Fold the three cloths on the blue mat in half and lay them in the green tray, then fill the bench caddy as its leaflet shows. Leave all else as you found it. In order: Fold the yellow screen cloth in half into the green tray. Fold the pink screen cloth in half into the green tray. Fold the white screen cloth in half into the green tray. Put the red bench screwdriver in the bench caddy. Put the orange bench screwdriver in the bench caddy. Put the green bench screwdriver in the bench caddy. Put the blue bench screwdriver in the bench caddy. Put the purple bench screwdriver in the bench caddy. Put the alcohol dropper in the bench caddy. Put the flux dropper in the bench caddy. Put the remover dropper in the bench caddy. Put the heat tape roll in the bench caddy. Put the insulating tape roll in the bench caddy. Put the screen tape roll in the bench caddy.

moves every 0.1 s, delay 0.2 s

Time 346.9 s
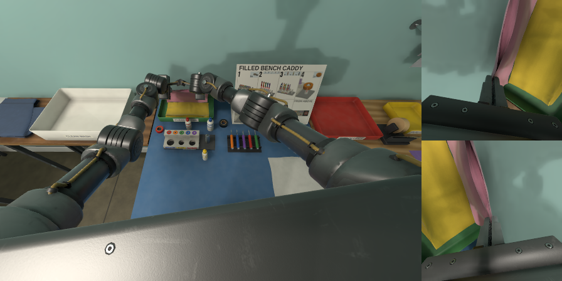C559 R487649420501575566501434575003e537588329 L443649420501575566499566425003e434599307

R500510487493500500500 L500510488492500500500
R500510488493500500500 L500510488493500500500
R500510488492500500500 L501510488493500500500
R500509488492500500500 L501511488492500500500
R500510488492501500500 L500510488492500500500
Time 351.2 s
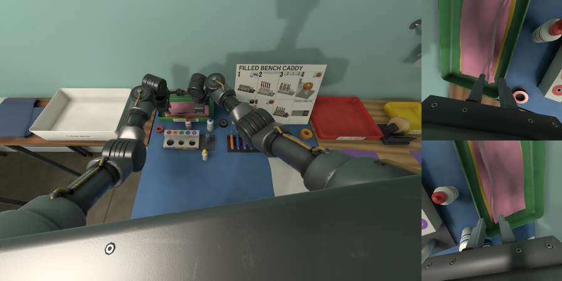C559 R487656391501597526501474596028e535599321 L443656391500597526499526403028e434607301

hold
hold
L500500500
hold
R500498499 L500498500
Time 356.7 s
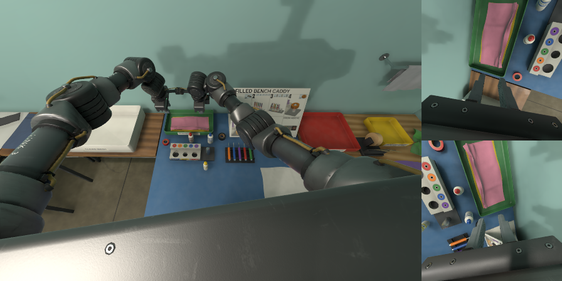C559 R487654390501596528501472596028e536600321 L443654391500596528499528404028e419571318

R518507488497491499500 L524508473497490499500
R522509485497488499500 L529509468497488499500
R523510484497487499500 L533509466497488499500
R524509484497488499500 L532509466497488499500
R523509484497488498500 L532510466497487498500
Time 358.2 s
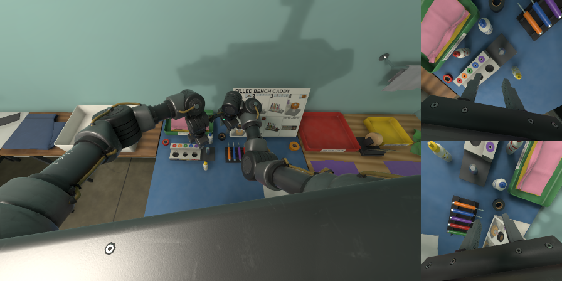C559 R519669369494599511445488583044e541623300 L485669345494599511555512418044e435587314

R522517485497488499500e507510487 L528515470497489499500e526496499
R518513488498491499500e506507491 L522512475497491499500e522497499
R512508492499494499500e504505494 L515508483498494499500e515498499
R505504496499497499500e502503496 L507504492e507498500
hold
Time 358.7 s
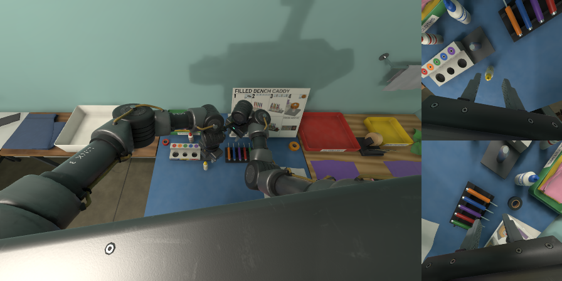C559 R530677362495600506430492571044e544628292 L498677331495600505570508429044e447585314

L499500500500500500500
hold
hold
B500500496
B500500486
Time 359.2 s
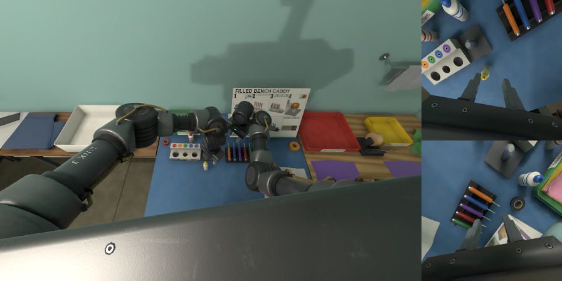C559 R531677361495600505429493570044e545629291 L500677330495600505571507430044e450585314

B500500474
R501500500 B500500462
R503500500 L502500500 B500500452
B500500443
B500500435
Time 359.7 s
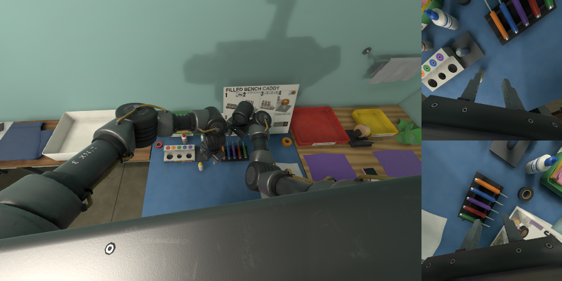C559 R531677361495600505429493570044e544628292 L500677330495600505571507430044e448585313

R500500499 L501499500 B500500429
R500500499 B500500422
B500500420
B500500418
B500500419
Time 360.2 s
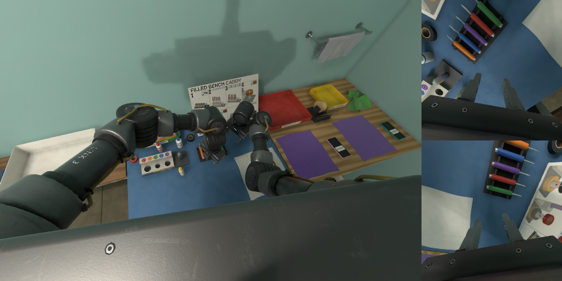C559 R531677361495600505429493570044e545629291 L500677330495600505571507430044e450585314

B500500420
B500500425
B500500430
B500500438
B500500445
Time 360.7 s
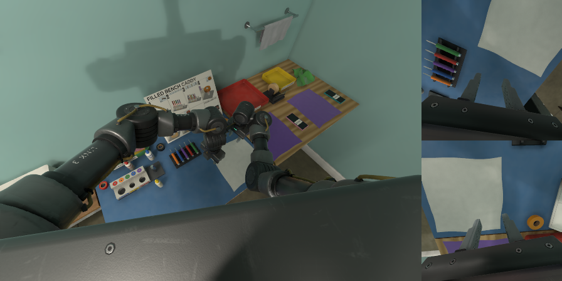C559 R531677361495600505429493570044e543629292 L500677330495600505571507430044e448585312

B500500455
B500500466
R498500500 L498500500 B500500478
B500500490
R498499500
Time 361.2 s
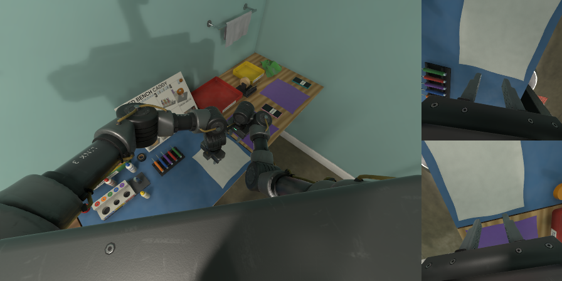C559 R531677361495600505429493570044e544629291 L500677330495600505571507430044e449585313

hold
hold
R500500500 L500500499
hold
hold
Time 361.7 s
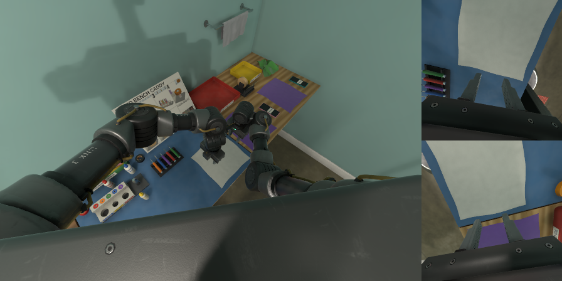C559 R531677361495600505429493570044e545629291 L500677330495600505571507430044e450585314

hold
R499505501 L499506501499500499500
R499512501499500499500 L498512501
R499520502498501498500 L497520502498501498500
R498526502497501498500 L498525503498501497500
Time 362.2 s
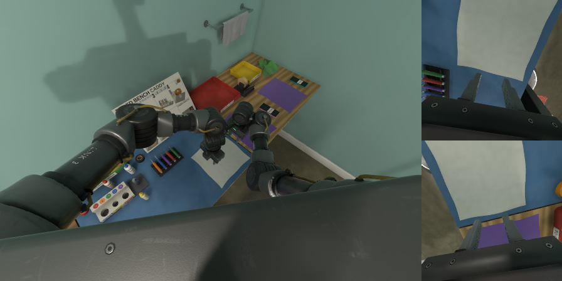C559 R530679361495600505429493570044e546629292 L500679330496600504571506430044e450585314

R498529501497501498500 L497529503497501497500
R498530501498501498500 L497529502
R499528501 L498529501499501499500
R500529500499500500500 L500529500499500499500
R500529499 L500529501500500499500
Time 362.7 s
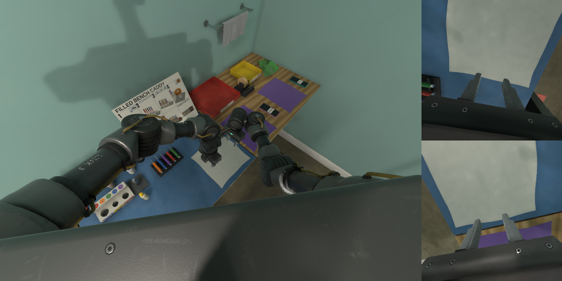C559 R529692362500600500430500571044e557627297 L498692331499600501570501429044e450592310

R500528500500500500500 L500528501
R499523500 L500523500
R500517500 L500517500
R500510500 L500511500
R500507500 L500507500
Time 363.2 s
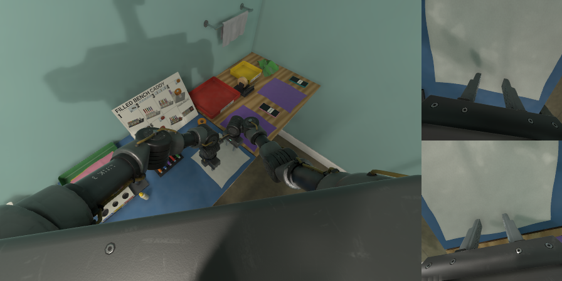C559 R529707362500600499430500571044e561624302 L498706331500600500570500429044e458600303

R500505500 L500505499
R500504500 L500504500
hold
hold
R500503500500500500497 L500503500500500500497
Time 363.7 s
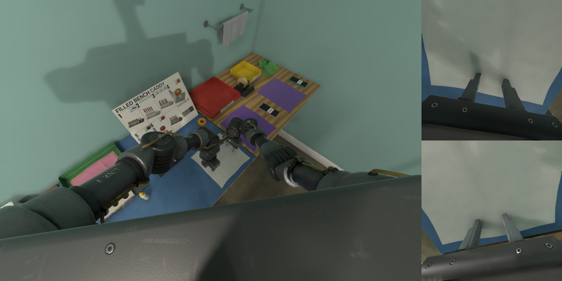C559 R530709363500600500430500571044e561624303 L498709332500600500570500428044e461601302

hold
hold
R500503500500500500497 L500503500500500500497
hold
R500503500500500500497 L500503501500500500497
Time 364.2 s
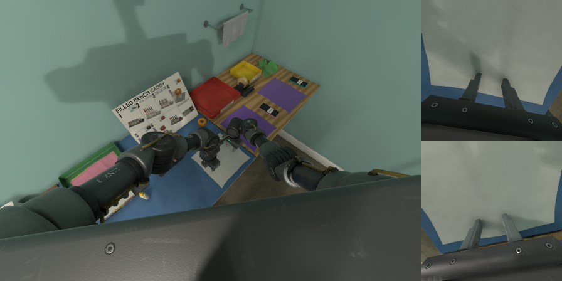C559 R530709363500600500430500571040e561624303 L498709332500600500570500428041e461601302

hold
R500503499500500500497 L499503500500500500497
hold
R500503500499500500497 L499503501500500500497
hold
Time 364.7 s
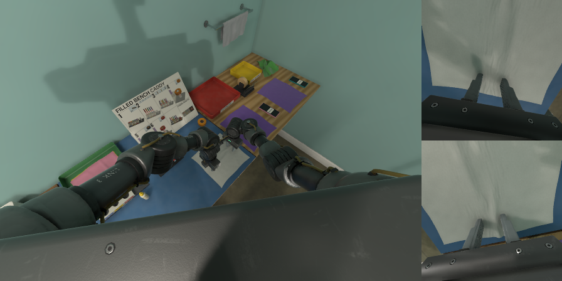C559 R529709363500600501430500571036e561624303 L498709332500600500570500428038e461601302

R500503500500500500497 L500503500500500500497
hold
R501503499500500500497 L500503500500499500497
hold
R500503499499500500497 L499503500499500500497
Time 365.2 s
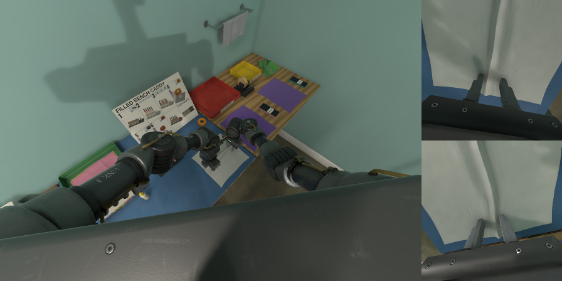C559 R530709363500600500430500571030e561624303 L498709332500600500570500428032e461601302

hold
R500503500500500500497 L499503500500500500497
hold
R501503499500500500497 L500503500500500500497
hold
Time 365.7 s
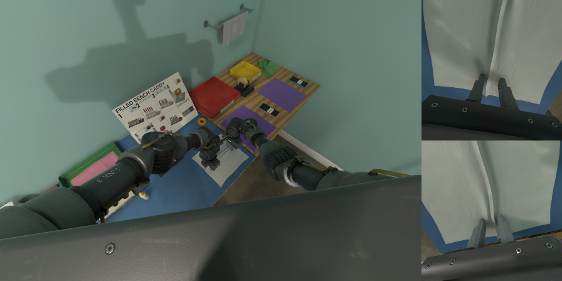C559 R529709363500600500430500571026e561624303 L498709332500600500570500428028e461601302

R500503499499500500497 L500503500500500500497
hold
R500503500500500500497 L500503500500500500497
hold
R500503499500500500497 L499503500500500500497
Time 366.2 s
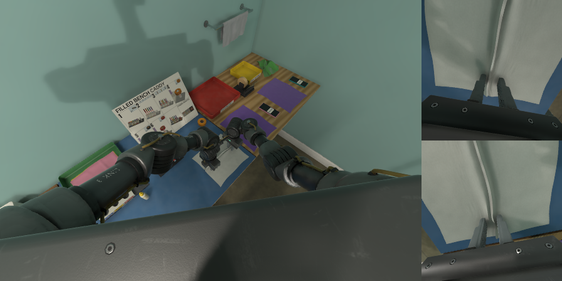C559 R529709363500600500430500571019e561624303 L498709332500600500570500428023e461601302

hold
R500503500499500500497 L499503500500499500497
hold
R500503499500500500497 L499503500499500500497
hold
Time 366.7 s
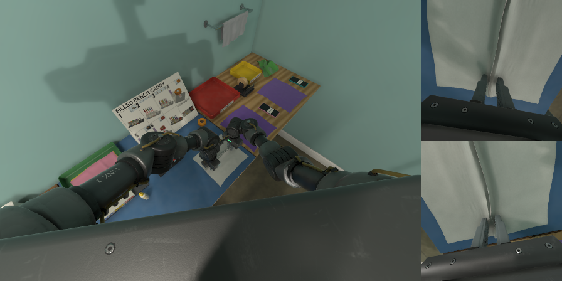C559 R529709363500600500430500571015e561624303 L498709332500600501570500429020e460601302

R501503499500501500497 L500503500500500500497
hold
R500503499499500500497 L500503500500500500497
hold
R500503500500500500497 L500503500500500500497
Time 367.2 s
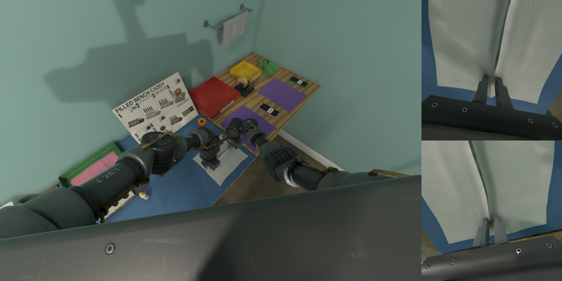C559 R530709363500600501430500572008e561624303 L498709332500600500570500428014e461601302

R500503500500500500500
L499503500500500500497
hold
L499503500500500500497
hold
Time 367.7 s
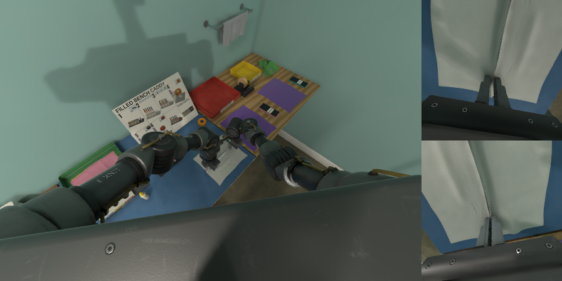C559 R530709363500600500430500571003e561624303 L498709332500600500570500428010e461601302

L499503500499499500497
hold
L499503500500500500500
hold
hold
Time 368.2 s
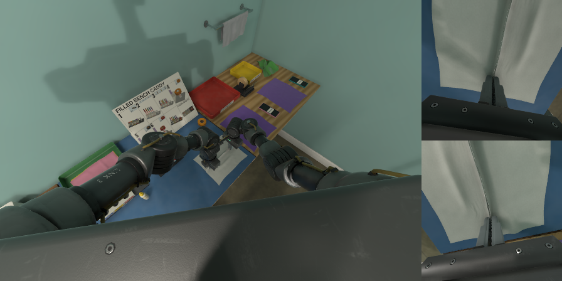C559 R529709363500600500430500571003e561624303 L498709332500600500570500429003e461601302

hold
Re502496506
Re505491512
Re505487517
Re504486518
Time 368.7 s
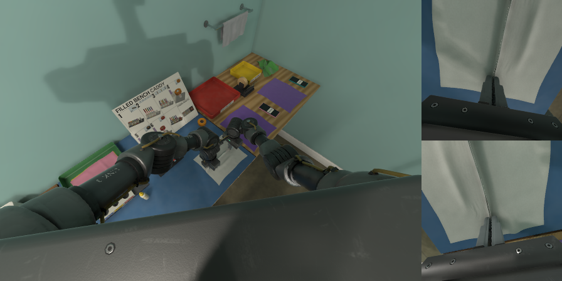C559 R529709363500600500430500571003e561623304 L498709332500600500570500428003e460601302

Re503486517
Re501486516
Re500486516
Re498486515
Re497487513
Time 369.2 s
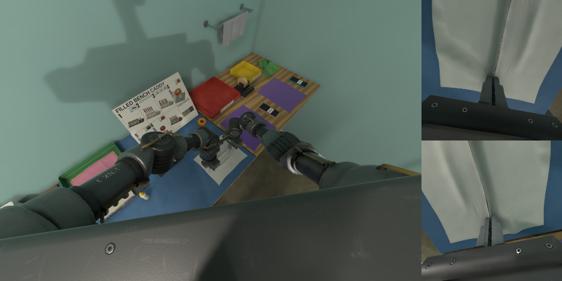C559 R529709363500600501430500571003e564617312 L498709332500600500570500428003e460601302

Re496487512
Re496487512
Re495488511
Re495489509
Re494489509
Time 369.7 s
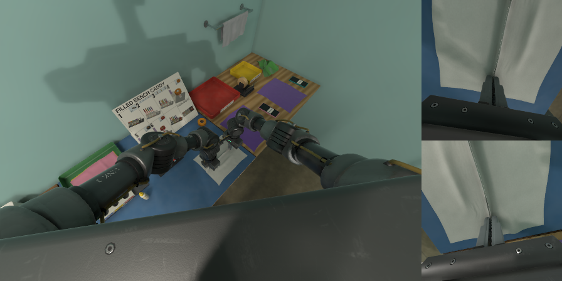C559 R529708363500600501430500571003e563610319 L498709332500600500570500428003e460601302

Re494489508
Re494490508
Re495491507
Re495491507
R500501499 L499501500
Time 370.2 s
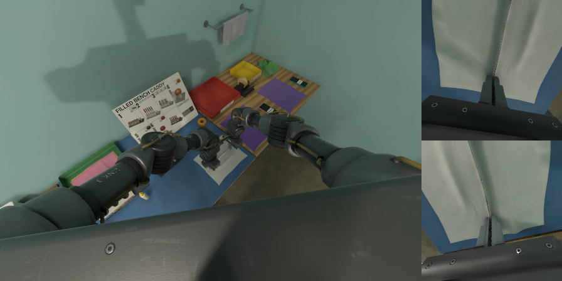C559 R529709363500600500430500571003e561604324 L498709332500600500570500428003e461601302

R500499499 L499498500
R500494500 L499494500
R500489500500500501500 L499489500500500501500
R499482500501500501500 L499482500501500502500e491488511
R499477500502500502500 L499477500502500502500e488486513
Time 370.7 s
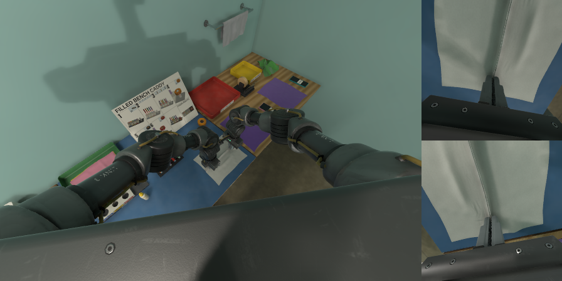C559 R530707362500600500430500571003e561601325 L498707331500600500570500428003e459601302

R499474501502500502500 L499474500502500502500e487485513
R500474500502500502500 L499474501502500502500
R499474501502500502500 L499474500501500502500
R500474500502500502500e518486506 L499474501501500502500
R499474501502500502500 L498474501502500502500
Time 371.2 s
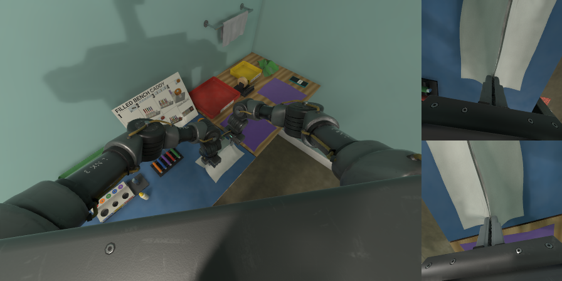C559 R529695362497600504430495571003e573596328 L498695332497600504570505428003e453594308

R499474501502501502500 L498474502502501503500
R499474502502502503500 L497475503503502503500
R499474503503503503500 L496475505503503503500
R499475502504503503500 L495475507504503504500
R499475503504504504500e516487502 L494475507504504504500e501478509
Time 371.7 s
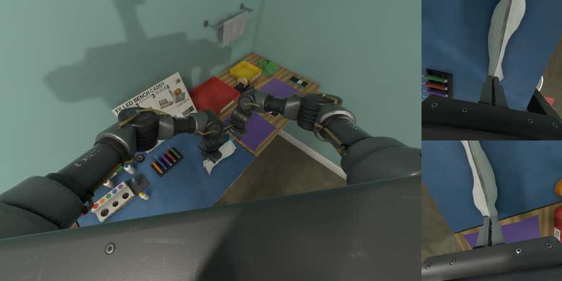C559 R529682363493599508432489572003e582589330 L497682333493599508568511428003e450588312

R498475503504504504500e515486502 L495474508504504504500e503472511
R499475503504504504500 L494475508504504504500e503470510
R498476502504505503500 L494476508504505504500e504471509
R499475504505506504500 L493475509505505504500e504470508
R498476503505506504500 L493476510505506504500e505469507
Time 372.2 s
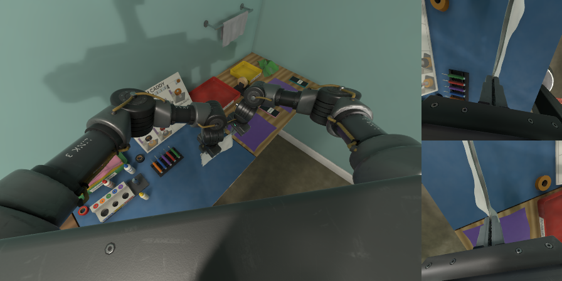C559 R528668365487598517439479576003e591582331 L494668338487598517561521424003e450573318

R499477503506506504500 L492476511505506504500e503470506
R498477503506507504500 L492477512506507505500
R498477504506507504500 L492477512506507504500
R498480503505506503500 L493480511505506504500
R498485502504505502500 L494485509504505503500e499484502
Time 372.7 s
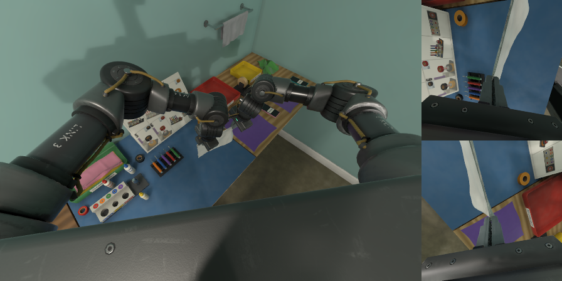C559 R527657366483595527449468580003e596579330 L490657343483595527551532420003e451561321

R499492501 L497492505e502487501
R500497501501501501500
R500500500
L500501499501500500500
hold
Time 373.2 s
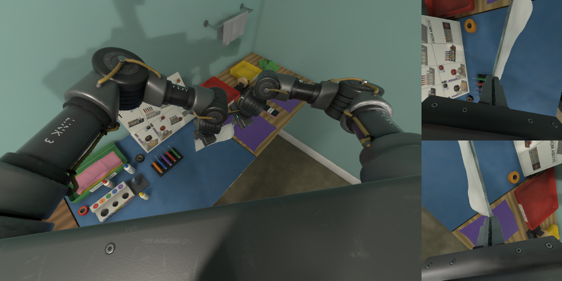C559 R527651367481593533455462581003e598578330 L488651346481593532546537419003e451554321

hold
B500500501
B500500507
B500500518
R500500500 B500500531
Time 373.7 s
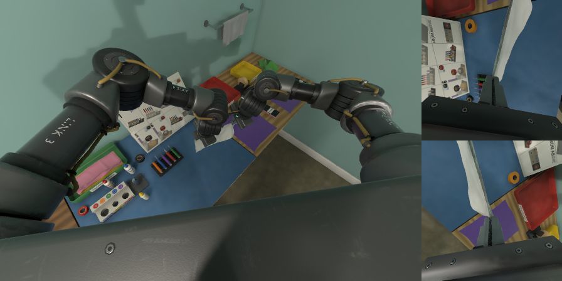C559 R527651367481593533455462581003e598578330 L488651346482593533546538419003e451555321

R498500500 L498500500 B500500543
L497500500 B500500552
R497500500 L497500500 B500500562
B500500569
R499499500 B500500574
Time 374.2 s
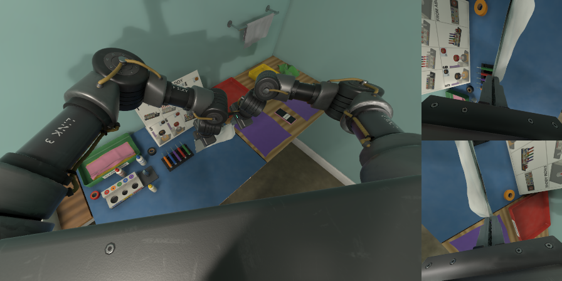C559 R526651367481593533455462581003e601578328 L488651346481593533546538419003e453555322

L499499499 B500500578
B500500580
B500500582
B500500581
B500500577
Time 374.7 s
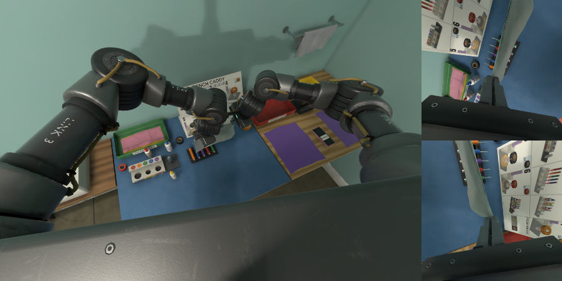C559 R526651367481593532455463581003e598578330 L488651345482593533545538419003e450554321

B500500572
B500500565
B500500558
L501500500 B500500549
B500500539
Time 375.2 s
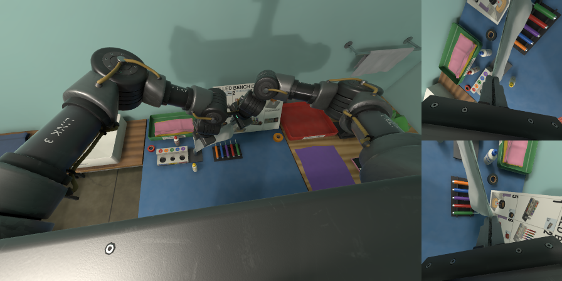C559 R526651367481593532455463581003e600578328 L488651346482593533546538419003e453554322

R502500499 B500500527
L502499499 B500500515
R503500499 L503499499
hold
R501500500 L501500500
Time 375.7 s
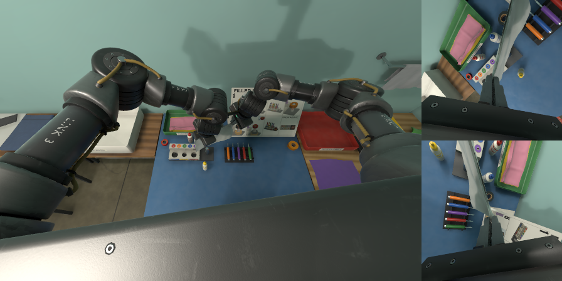C559 R527651367482593533455463581003e599578330 L489651346482593533546538419003e451554321

hold
hold
hold
hold
hold
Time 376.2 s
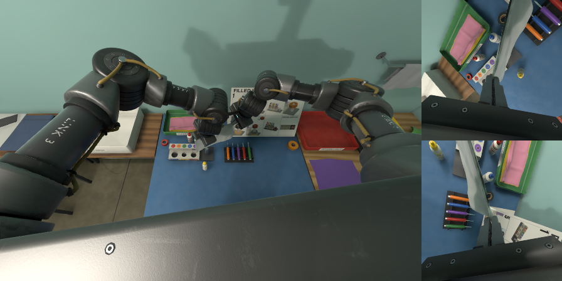C559 R527651367481593533455462581003e598578330 L488651346481593533546538419003e451555321

hold
R497499503501502500500 L496499505501502500500
R494498507502504501500 L491498512502504501500
R489496512504506502500 L485497520503505501500
R487496515505507502500 L481496526504507502500
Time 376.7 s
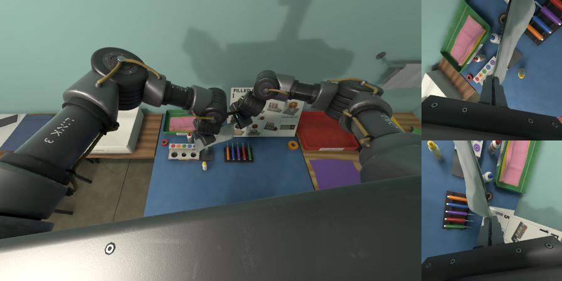C559 R526651368482592534456462581003e597578331 L487651347482592534544539419003e450554321

R485496517505508502500 L480495529505508502500
R485496517504508502500 L480496528505508502500
R485495516505508502500 L481496528505508502500
R486495516505508501500 L481495528505508501500e481493501
R485495516505508501500 L481495528505508501500e482491501
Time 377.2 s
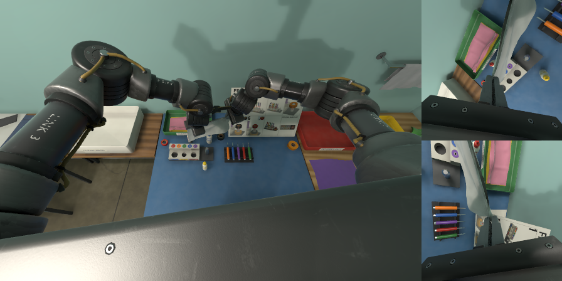C559 R519649376483589543468454583003e591579332 L478649360484589543532546417003e442552322

R485495516505508501500 L482495528505508501500
R485495516505508501500 L482496528505508501500
R484495518505508501500 L482495529505508501500e477500500
R484496519505507501500 L482496529505507501500e475506499
R484497520505506501500 L482497529505506501500e481506498
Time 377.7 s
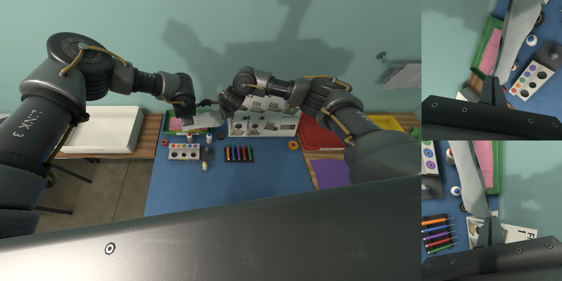C559 R512647384488585552481447583003e581579335 L469647375488585552519553417003e433549323

R484498522504504501500 L482499529504505500500
R484499523504504501500 L484499529504504500500e486507498
R485498524504504501500 L484498529504503500500e485509498
R484498524504503500500 L483498529505503501500e489509498
R484498523504503500500 L482499529504503501500
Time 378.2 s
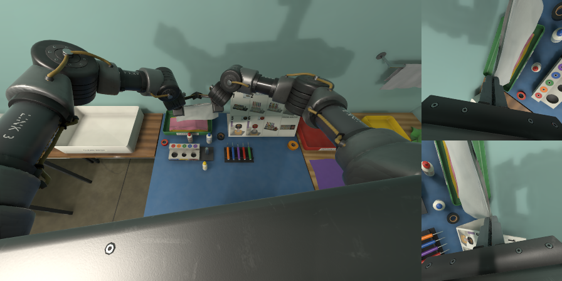C559 R502646397492580560490440579003e568579337 L459646391493580559510560420003e422553322

R483497524505503500500 L483498529504504500500
R484499523504503501500 L484499528504504500500e491512497
R484499524504503501500 L484498529505504500500
R484499524504504500500 L483499529504503500500
R483499524504504500500 L483498530504503500500
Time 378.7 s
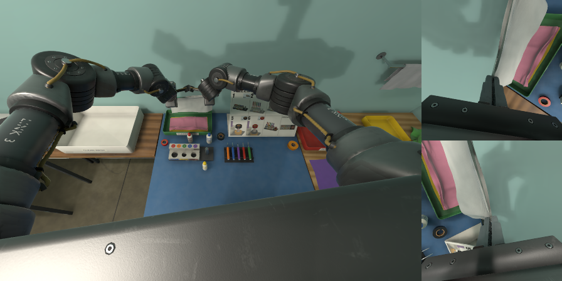C559 R495645408495576564495435576003e557577337 L451645405495576564505564424003e420556321

R483498524504503500500 L484498529504503500500
R484498523504503500500 L484498528504503500500
R487498519504503500500 L487498523504503500500
R491499513503502500500 L491499516
R495499507 L495499509502501501500
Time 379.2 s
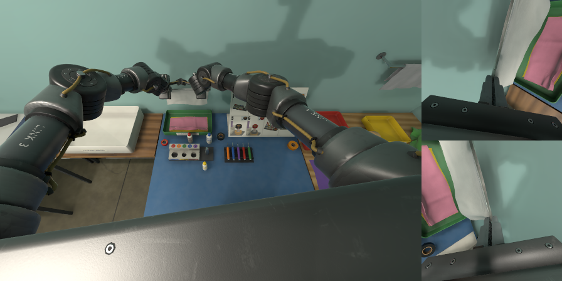C559 R487645420499572569499431572003e538576334 L443645419499572569501569428003e422563320

L499499503
hold
hold
hold
hold
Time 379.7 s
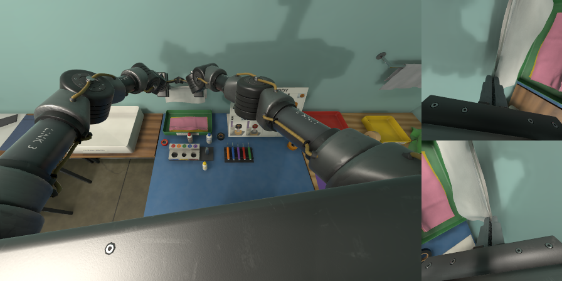C559 R485644423500571571500429571003e529575331 L441645423500571571500571429003e425566320

hold
hold
hold
hold
hold
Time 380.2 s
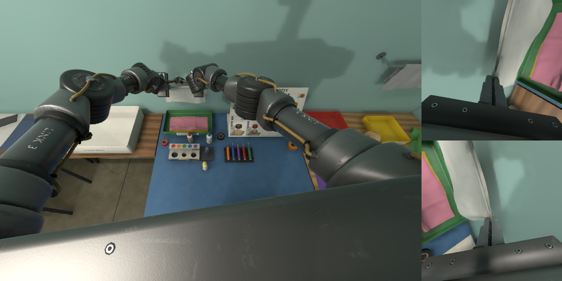C559 R485644423500571571500429571003e529575331 L441645423500571571500571429003e425566320

hold
hold
hold
hold
hold
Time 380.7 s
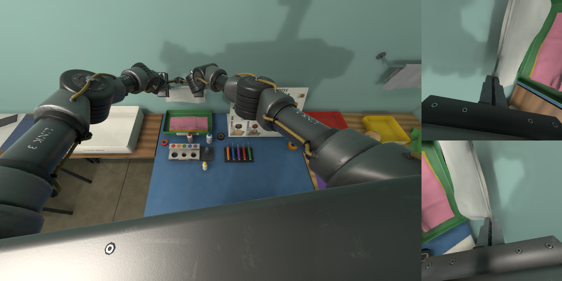C559 R485644423500571571500429571003e529575331 L441645423500571571500571429003e425566320

hold
R500501500 L500501500
R500506500e499505500 L500506500e498509499
R500513499e500513501 L500513500e497516499
R500520500e501520501 L500521500e498522500
R500525501e499524499 L500525501e500525500
